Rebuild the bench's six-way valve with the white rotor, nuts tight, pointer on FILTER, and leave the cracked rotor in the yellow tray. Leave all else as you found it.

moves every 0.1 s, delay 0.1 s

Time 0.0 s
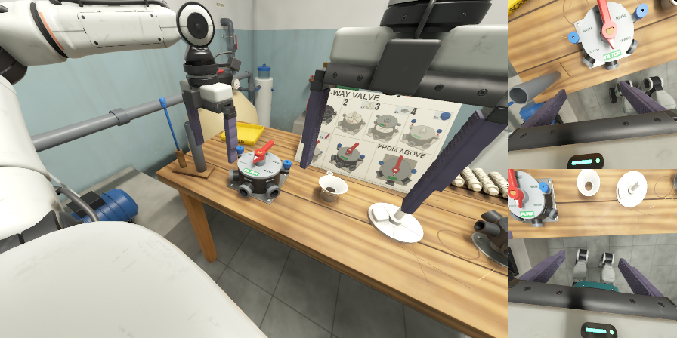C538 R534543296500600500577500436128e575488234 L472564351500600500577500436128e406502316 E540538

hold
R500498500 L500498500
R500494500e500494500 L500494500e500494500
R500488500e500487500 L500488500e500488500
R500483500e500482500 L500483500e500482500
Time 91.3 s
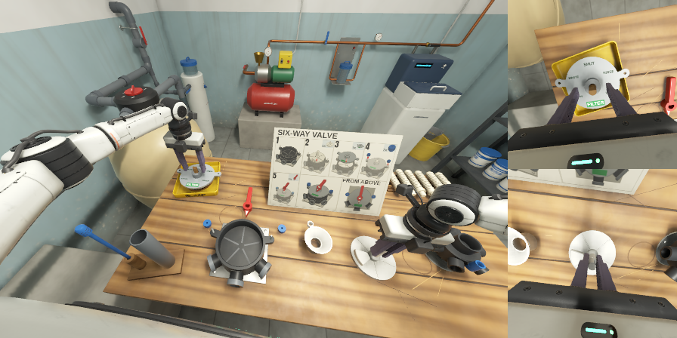C546 R593636293500600500599500484017e632535239 L437629373500600499599500488066e409553304 E509546

hold
R499486500
R498470500
R491458500
R483454500500499500500
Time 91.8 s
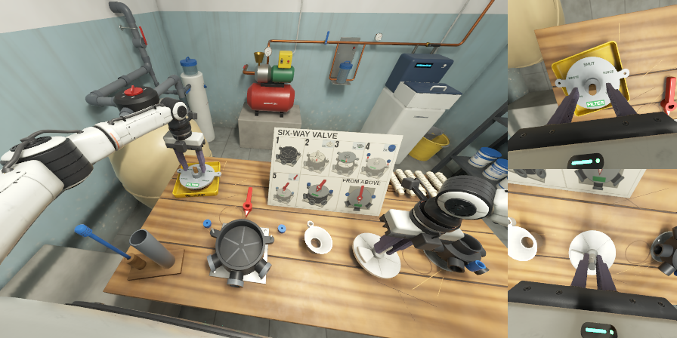C546 R591625293500600500599500484017e633533236 L437629373500600500599500488066e409553304 E509546

R476461501500497500500
R472472501500494500500
R473483501500488500500
R474490501500484500500e492490519
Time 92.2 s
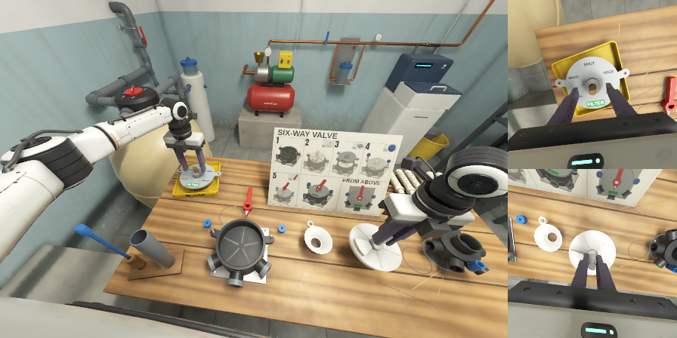C546 R582613293501600501600499491017e632529239 L437629373500600499599500488066e409553304 E509546

R469493503500482501500e489489524
R462494503500482501500
R456495502500482500500
R453496502500481500500
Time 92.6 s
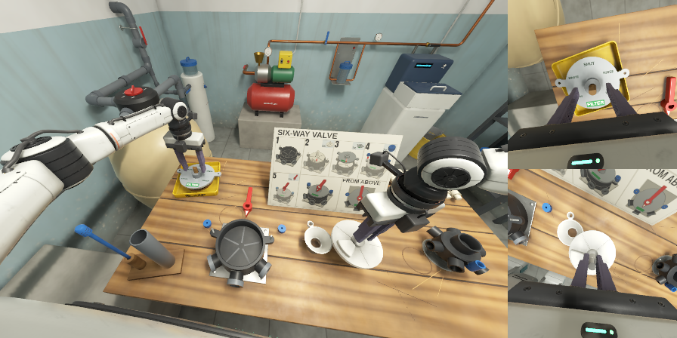C546 R567610294501600501598499518017e627525249 L437629373500600499599500488066e409553304 E509546

R452496502500481500500
R451496503500482501500e469492537
R451496503500482501500e466491535
R452496503500482500500
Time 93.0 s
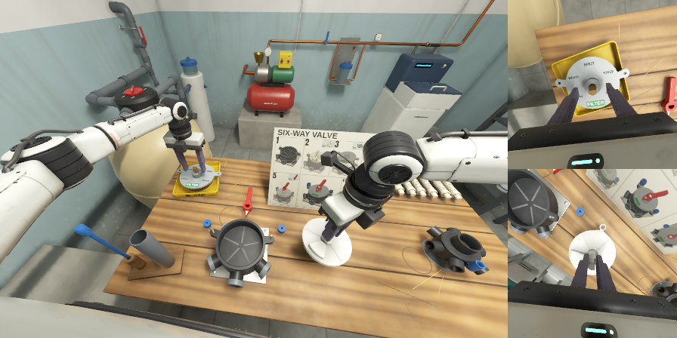C546 R546608295501600500589499545017e615522267 L437629373500600500599500488066e409553304 E509546

R452496503500482500500
R452495503500482501500
R452496502500482501500
R452496502500482501500e457498521
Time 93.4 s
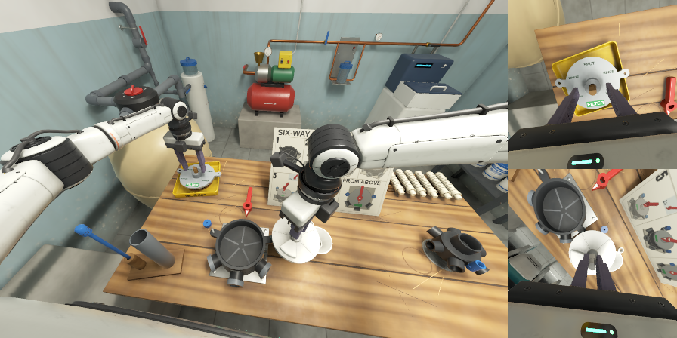C546 R522606297501600500571499570017e593521283 L437629373500600500599500488066e409553304 E509546

R452496503500482500500
R453495503501482500500
R456496502501481501500
R461499502500482501500
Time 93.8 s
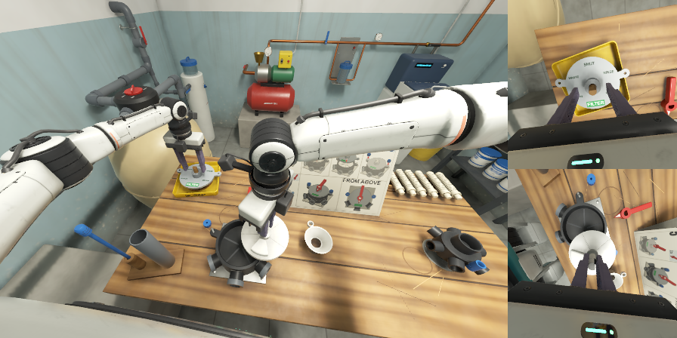C546 R502605298501600501548499588017e574521290 L437629373500600500599500488066e409553304 E509546

R466508502500486501500
R471517502500491501500e471509505
R482523501501495500500e481510503
R493523501e491511502
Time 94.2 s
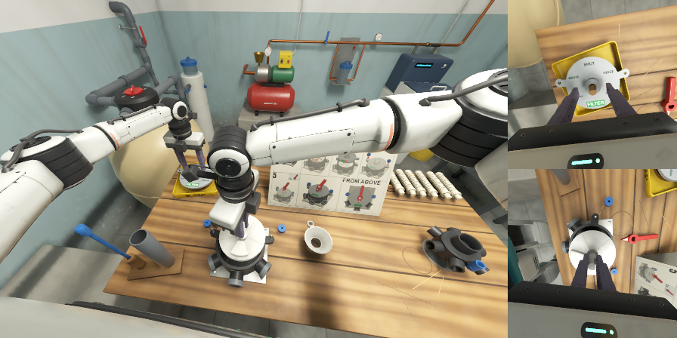C546 R490611299501600501534499594017e562525292 L437629373500600500599500488066e409553304 E509546

R499515500
R500504500
hold
hold
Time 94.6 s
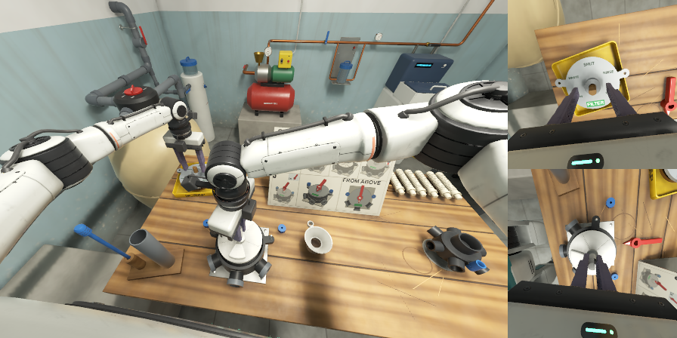C546 R489615299501600501534499594017e561527293 L437629373500600500599500488066e409553304 E509546

R501504500
R501510499
R501514499
R500514500
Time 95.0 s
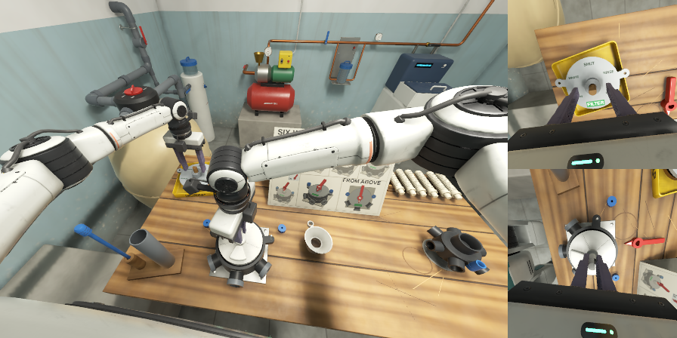C546 R489618298501600501534499594017e561528293 L437629373500600499599500488066e409553304 E509546

R500513500
R500512500
R500510500
R500509500500500500525
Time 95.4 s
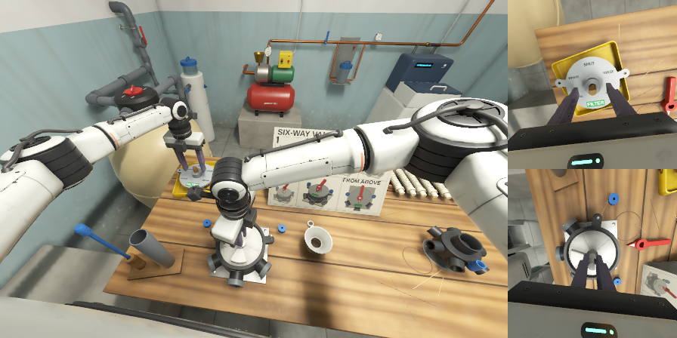C546 R489624298501600501534499594017e560532293 L437629373500600499599500488066e409553304 E509546

R500506500
hold
hold
hold
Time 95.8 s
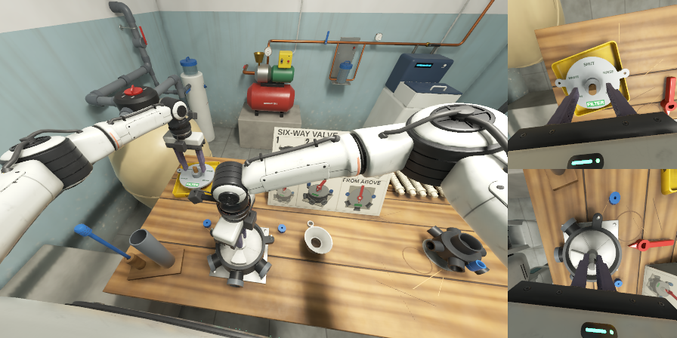C546 R489626298501600501534499594027e560534293 L437629373500600500599500488066e409553304 E509546

hold
hold
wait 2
R500487500 L501509500498499500500
R501473500 L501516500496499500500
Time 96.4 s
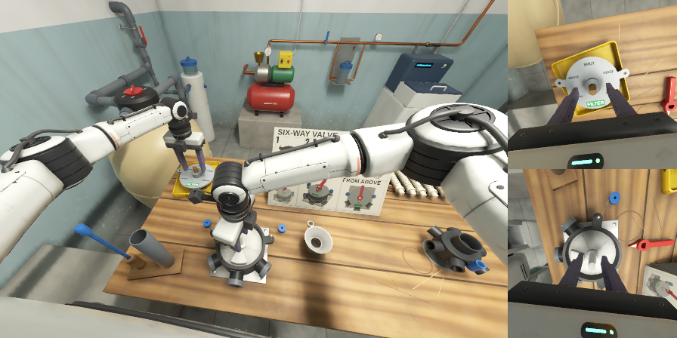C546 R489625298501600501534499594042e560534293 L437629373500600499599500488066e409553304 E509546

R504461499e508477498 L501517500
R511456498e515472496 L500513501499500500460
R526464495e529477494 L500507500500500500460
R540476492e542484491 L501503500501500500460
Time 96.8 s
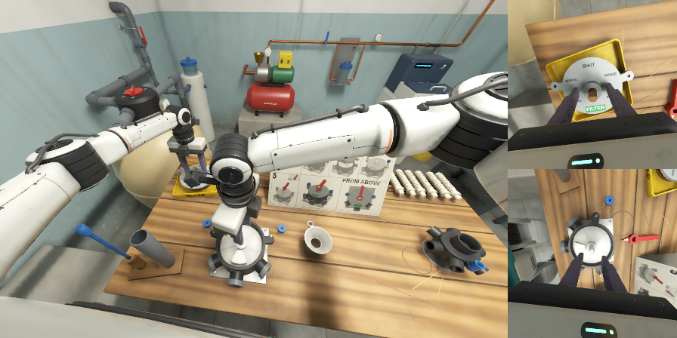C546 R495607297501600502534498594042e568523292 L438636373500600495599499489066e415556305 E509546

R548482490e549487487
R550485490499500500500e550490483 L499501500500500500460
R550486490e550492479 L499500500500500500460
R550486490e548493475 L500500500500500500490
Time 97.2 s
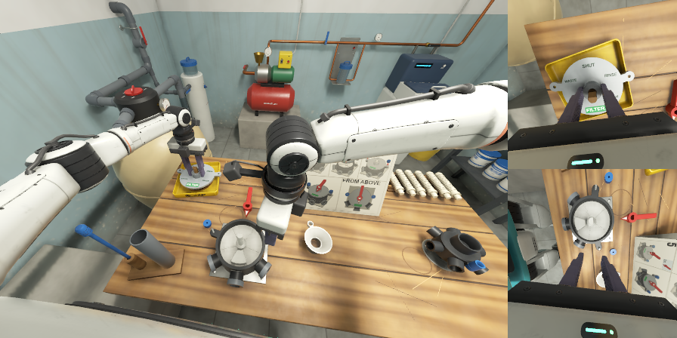C546 R516600293500600501534499594042e589518284 L437637373500600496599500489041e414556305 E509546

R550486490e547495471 L500500500500500500490
R551486490e546497467 L500500500500500500490
R551486490e544499463
R550486490e542501459
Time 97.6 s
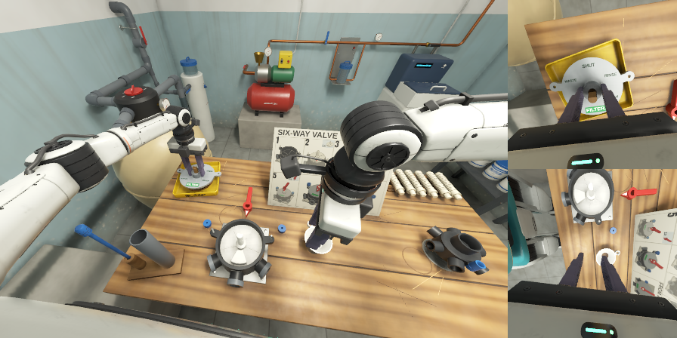C546 R535594289500600501534499594042e605516274 L437637373500600496599500489041e414556305 E509546

R550486490e538503456
R550485491e535505453
R550485491e530508452
R550486490e526511451
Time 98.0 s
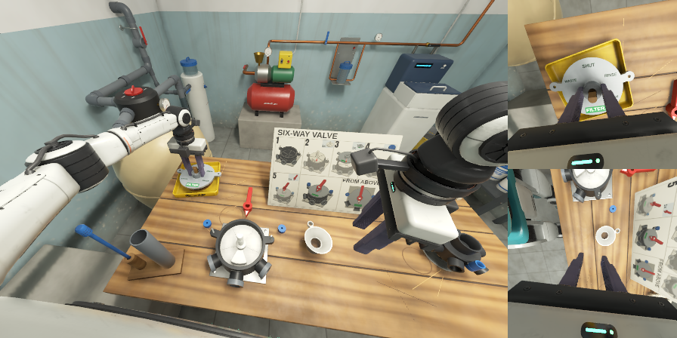C546 R557588285500600501534499594042e623518254 L437637373500600496599500489041e414556305 E509546

R550486490499500499500e521512452
R548487491
R539489493
R528492495
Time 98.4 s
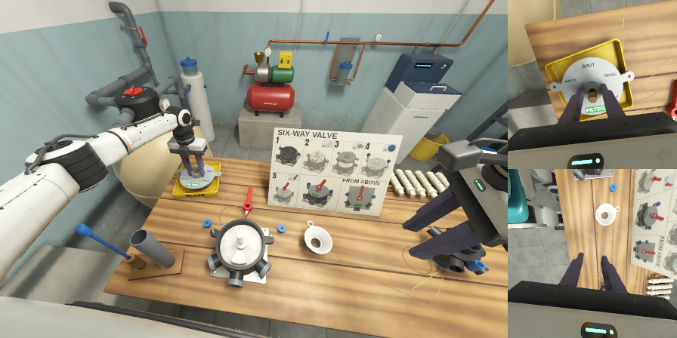C546 R577582281499600501534499594042e632523233 L437637373500600496599500489041e414556305 E509546

R515496497499500499500
hold
hold
hold
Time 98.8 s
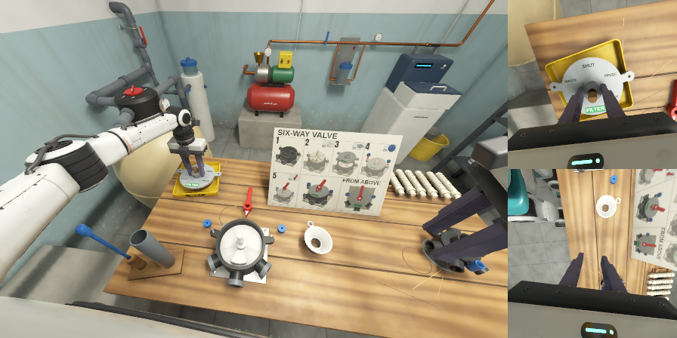C546 R583580280500600500534500594042e634526227 L437637373500600496599500489041e414556305 E509546

L500489500
L500477500
L500469500
L500468500
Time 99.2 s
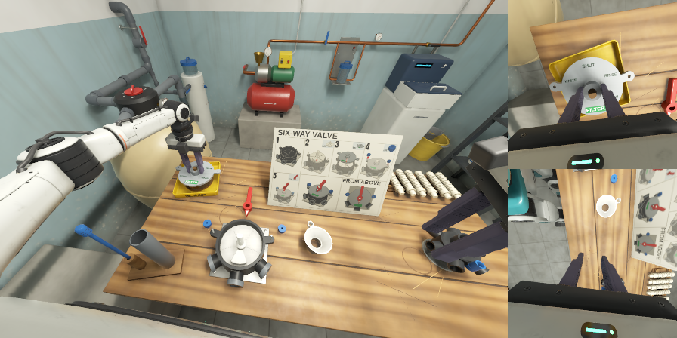C546 R583580280500600500534500594042e634526227 L437630373500600496599500489041e413554305 E509546

L501468500
L502469498
L506473490e489487498
L513479480
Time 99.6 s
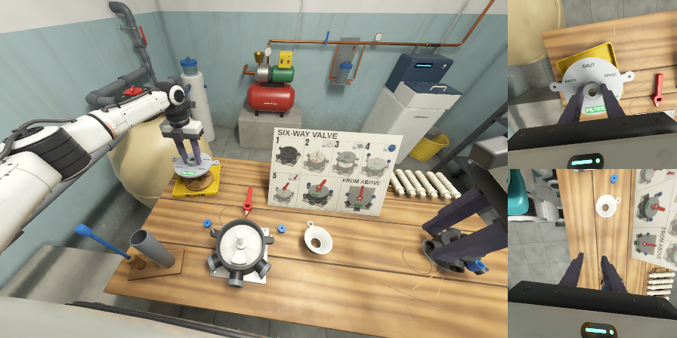C546 R583580280500600500534500594042e634526227 L439616371500600496599500489041e408547305 E509546

L521486469
L527492460
L530495456500500500500
L531496455
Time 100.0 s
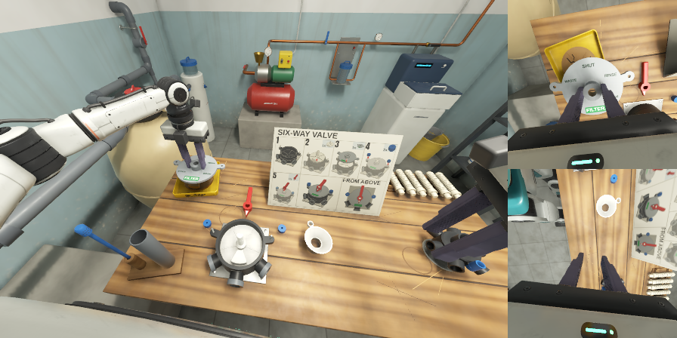C546 R583580280500600500534500594042e634526227 L448611358499600498599501489041e402547302 E509546

L532495454
L532495454500500499500e497501498
L532496455
L531496455
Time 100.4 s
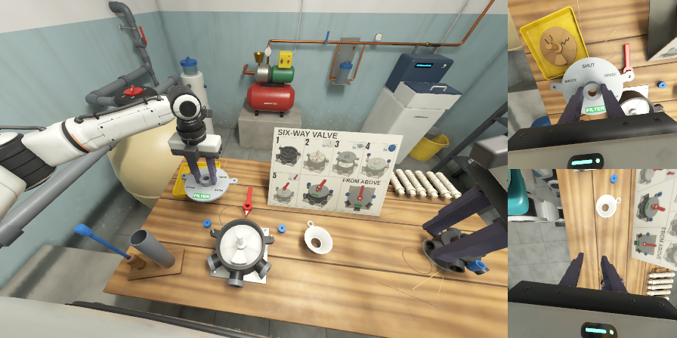C546 R583580280500600500534500594042e634526227 L461609338499600499599501489041e398548299 E509546

L531495455499501499500
L532495456500501499500
L532495456e517500509
L531495455500500500500
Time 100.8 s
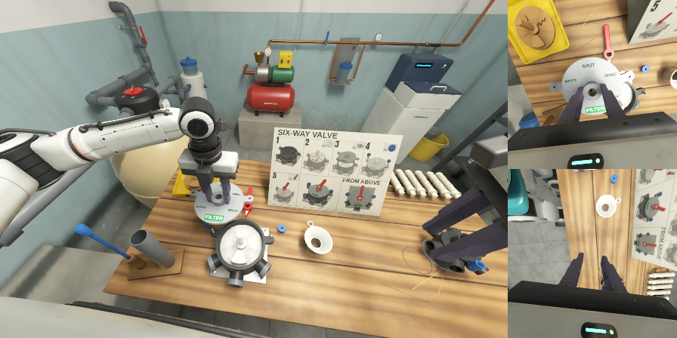C546 R583580280500600500534500594042e634526227 L477607316500600500599500488041e404550302 E509546

L531495456
L529498458
L521507471500500499500
L511514484
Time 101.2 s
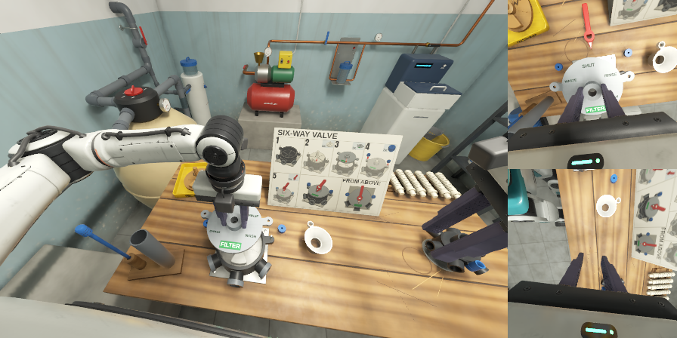C546 R583580280500600500534500594042e634526227 L488608300500600501599500488041e414552306 E509546

L504511494
hold
hold
hold
hold
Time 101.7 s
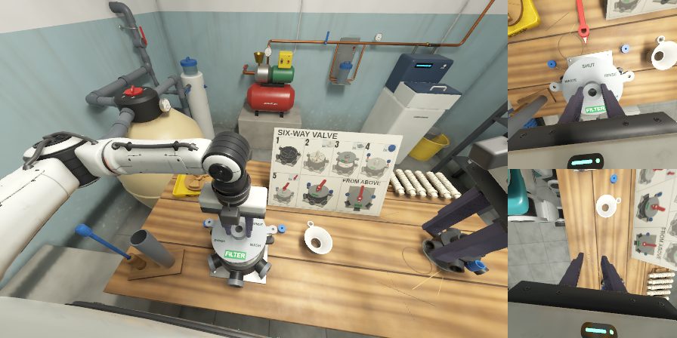C546 R583580280500600500534500594042e634526227 L489610298501600500599499488041e415554306 E509546

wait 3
L500500501
L500501501
L500503500
L500504500
L500505500
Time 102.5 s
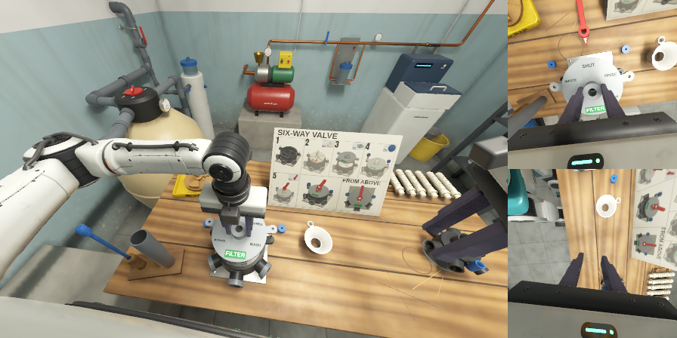C546 R583580280500600500534500594042e634526227 L489611298501600500599499488041e415554306 E509546

L500505500
L500505500
L500505500
L500505500
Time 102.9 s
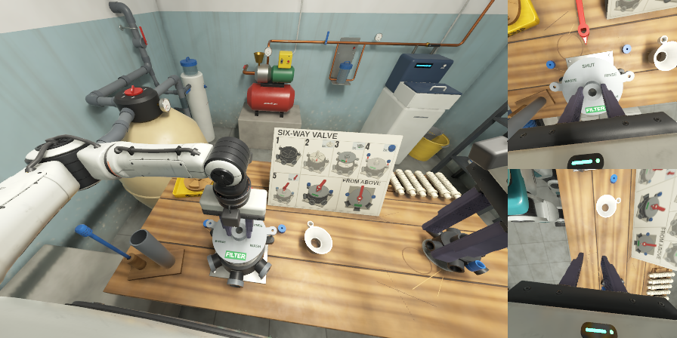C546 R583580280500600500534500594042e634526227 L489614298501600500599499488041e415555306 E509546

L500505500
L500505500
L500505500
L500505500
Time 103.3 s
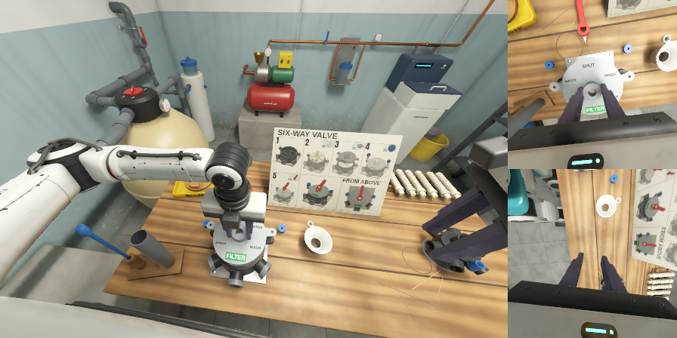C546 R583580280500600500534500594042e634526227 L489616298501600500599499488041e414557305 E509546

L500505500
L500506500
L500505500
L500505500
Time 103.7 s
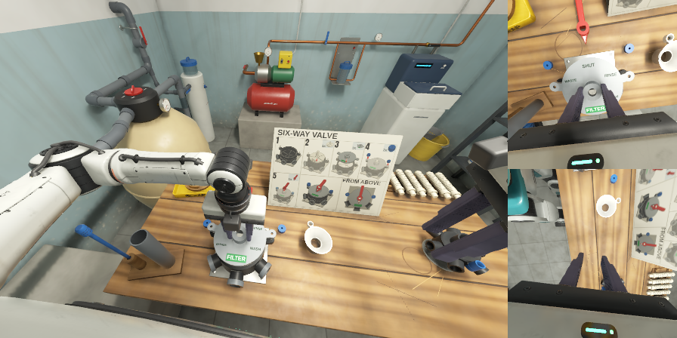C546 R583580280500600500534500594042e634526227 L489619298500600500599500488041e414558305 E509546

L500505500
L500505500
L500505500
L500505500
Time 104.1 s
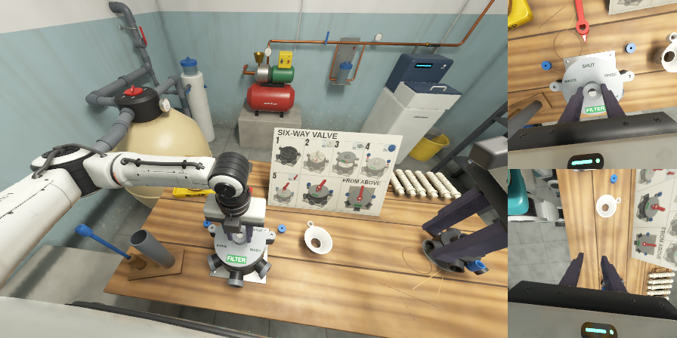C546 R583580280500600500534500594042e634526227 L489621298501600500599499488041e414559304 E509546

L500505500
L500505500
L500505500
L500505500
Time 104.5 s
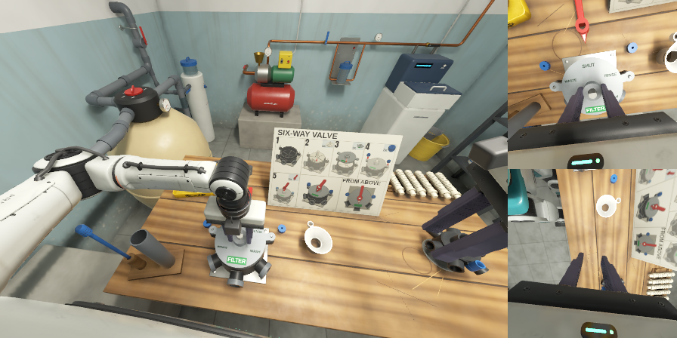C546 R583580280500600500534500594042e634526227 L489624298501600500599500488041e414560304 E509546

L500505500500500500525
L500504500
hold
hold
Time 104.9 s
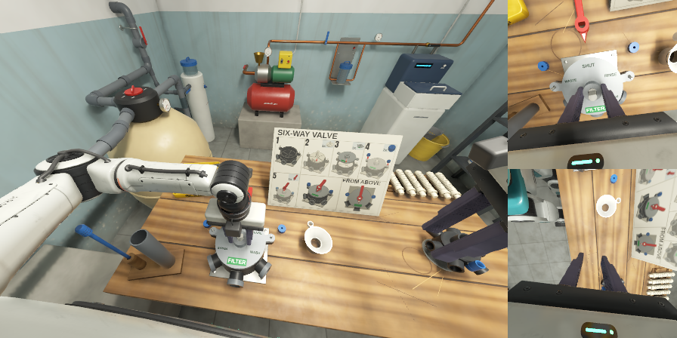C546 R583580280500600500534500594042e634526227 L489626299500600500599500488052e414561304 E509546

hold
hold
hold
L500488500
L501475500500501500480e503485506
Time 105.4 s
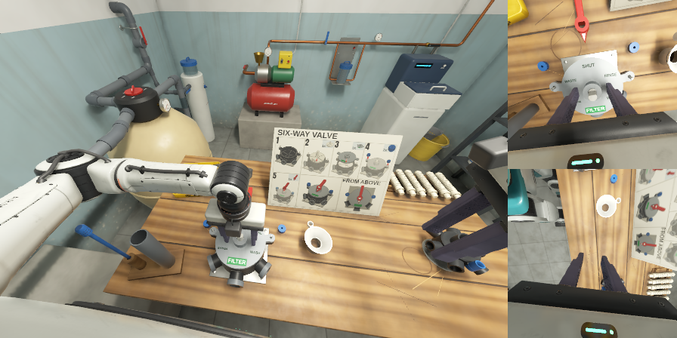C546 R583580280500600500534500594042e634526227 L489626298500600500599500488066e414560304 E509546

L504464502
L510463505500503501500
L523482511500513501500
L535504517499522500500
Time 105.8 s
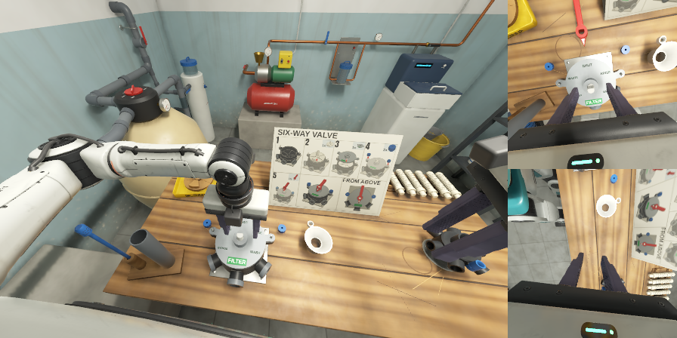C546 R583580280500600500534500594042e634526227 L491612300500600501599500486066e417554307 E509546

L541517520500525500500
L542520520500526500500
L541521520501527500500
L540523519501526499500
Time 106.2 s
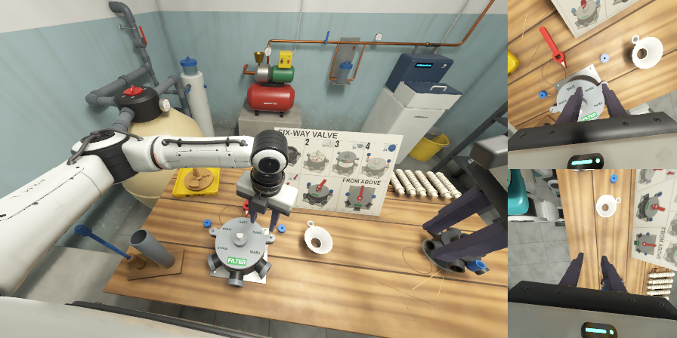C546 R583580280500600500534500594042e634526227 L508617307499600499588500452046e433554310 E509546

L533529516501520499500
L525534512501513499500
L514532507501506499500
L505525503501502499500e504508497
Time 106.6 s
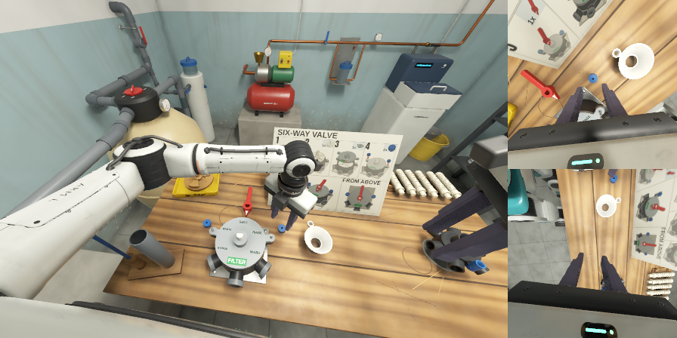C546 R583580280500600500534500594042e634526227 L523630314499600499569500427046e449559308 E509546

L501514502
L500505501
hold
hold
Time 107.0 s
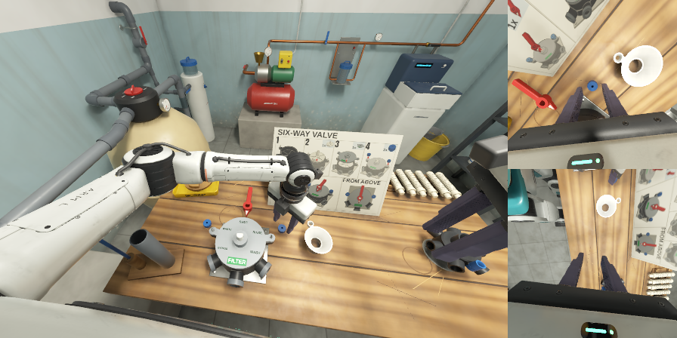C546 R583580280500600500534500594042e634526227 L523635315500600500568500427046e449560307 E509546

L500511500
L500522500
L500522500
L500515500500500500460
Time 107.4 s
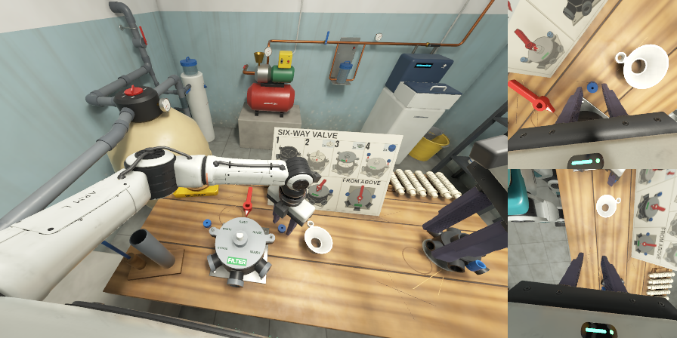C546 R583580280500600500534500594042e634526227 L523641315500600500568500427046e450564306 E509546

L500508500500500499460
L501503500500500499460
hold
L500500500500500500470
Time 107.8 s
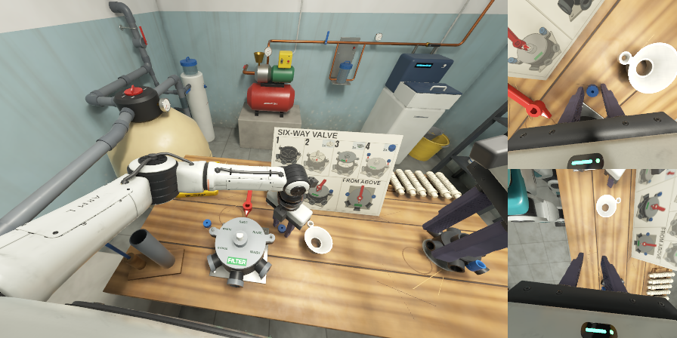C546 R583580280500600500534500594042e634526227 L523644315500600500568500427030e450565306 E509546

hold
hold
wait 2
L500487500
L500472500
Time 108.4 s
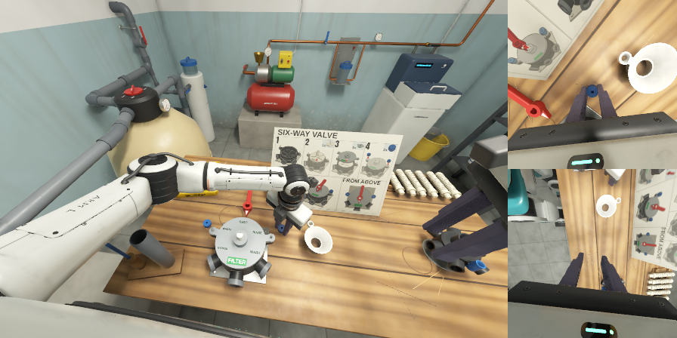C546 R583580280500600500534500594042e634526227 L523642315500600500568500427025e449564306 E509546

L500459500
L499454499500499501500e499475508
L496459495500491501500
L493469491499481500500
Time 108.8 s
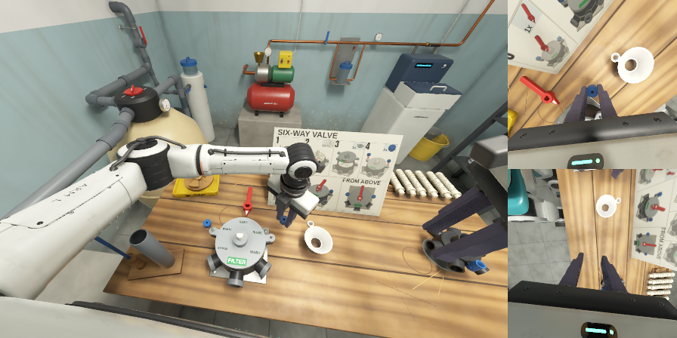C546 R583580280500600500534500594042e634526227 L523624314500600501572500431025e448555309 E509546

L492481490499470500500
L492488491499463501500
L493492490499460501500
L492494489500459500500
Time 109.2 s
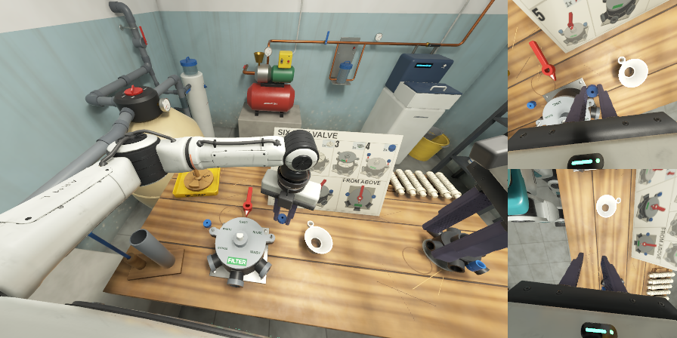C546 R583580280500600500534500594042e634526227 L520618311500600500595500468025e445555309 E509546

L491495489500459500500
L490496489500459500500e492504499
L491496488500459500500e493504499
L491496489500459500500e494507498
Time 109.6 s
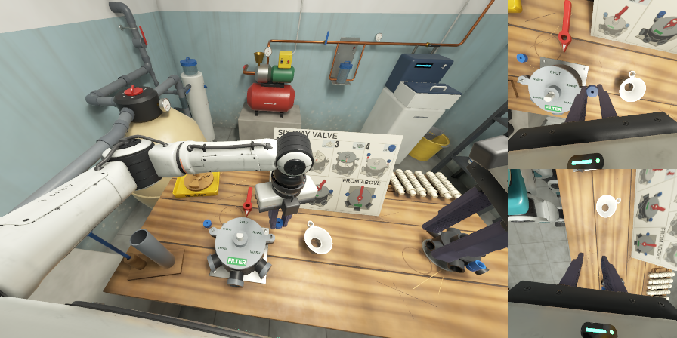C546 R583580280500600500534500594042e634526227 L516616306500600500596500529025e442558309 E509546

L493497491499460500500e495508498
L495500493499463500500e497507498
L495508493500476501500
L495513494500490500500
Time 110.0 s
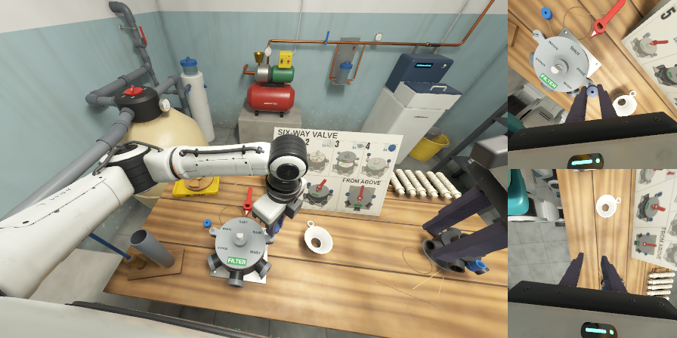C546 R583580280500600500534500594042e634526227 L513615302500600500565500576025e439560308 E509546

L496510496500497500500
hold
hold
L501500500
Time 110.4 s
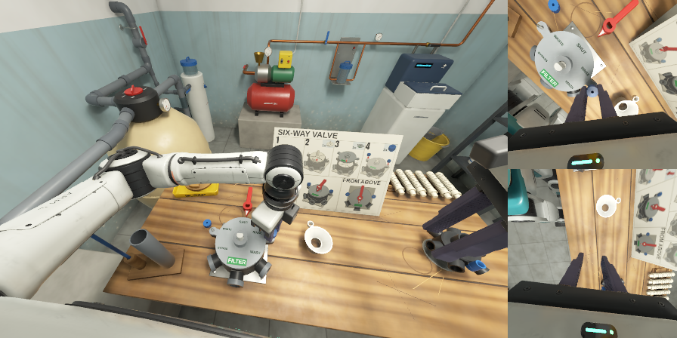C546 R583580280500600500534500594042e634526227 L512619300500600500561500579025e438563307 E509546

hold
hold
L500501500
L500502501
L499503501
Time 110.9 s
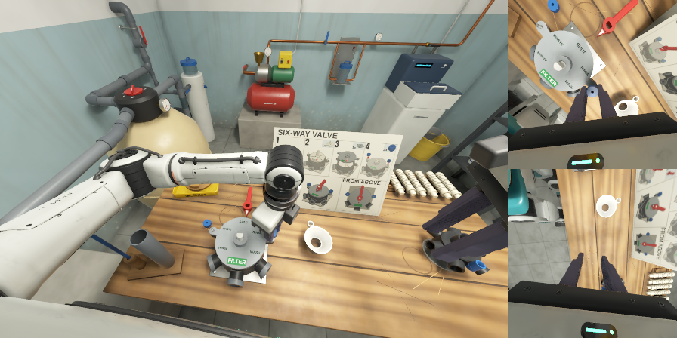C546 R583580280500600500534500594042e634526227 L512619300500600500562500579025e438563307 E509546

L499504500
L500505500
L500506500
L500506500
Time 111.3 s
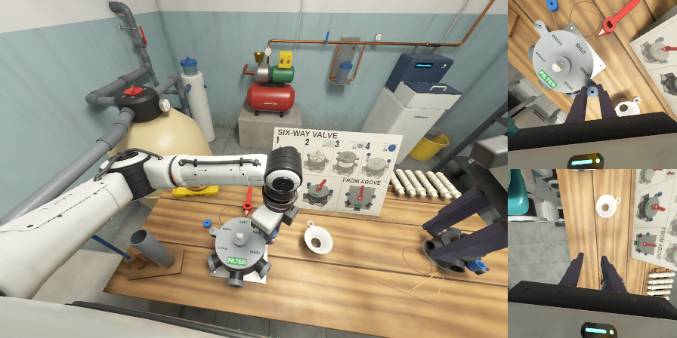C546 R583580280500600500534500594042e634526227 L512621301500600500561500579025e438564307 E509546

L500506500
L500505500
L500503500
hold
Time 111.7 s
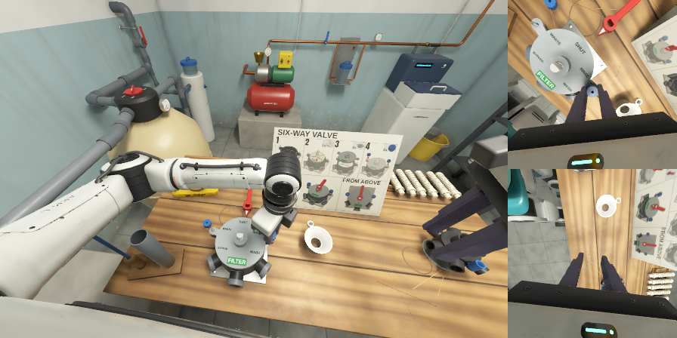C546 R583580280500600500534500594042e634526227 L512623301500600500562500579024e437565306 E509546

hold
L500501500500523500500
L501501500500545500500
L501501500500553500500
L500501500500554500500e499487504
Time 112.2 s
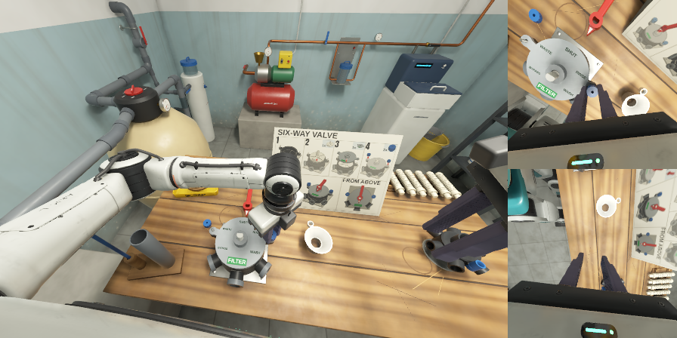C546 R583580280500600500534500594042e634526227 L512623301500600500584500555024e437563307 E509546

L500501500500554500500
L500501500500554500500
L500501500500554500500
L500501500500554500500
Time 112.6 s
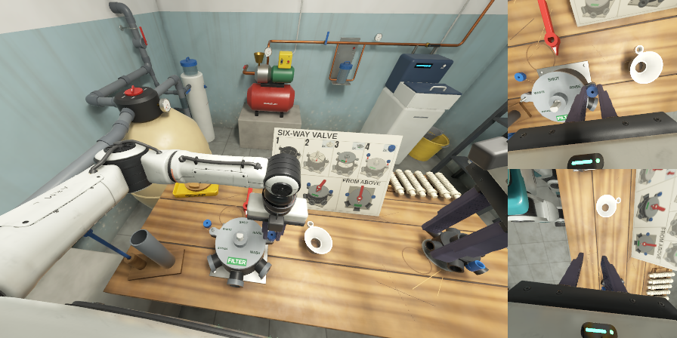C546 R583580280500600500534500594042e634526227 L512624301500600500594500467024e437558309 E509546

L500501500500553500500e500489503
L500501500500553500500
L500501500500554500500
L499501500500554500500
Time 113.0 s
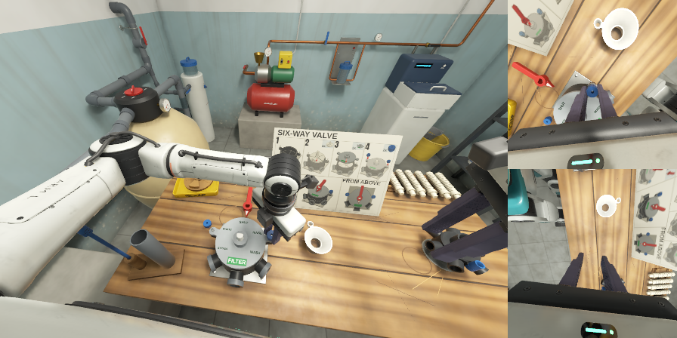C546 R583580280500600500534500594042e634526227 L512624300500600500550500414024e437555310 E509546

L499501500500554500500
L499501500500554500500e501490502
L499501500500554500500
L499501501500554500500
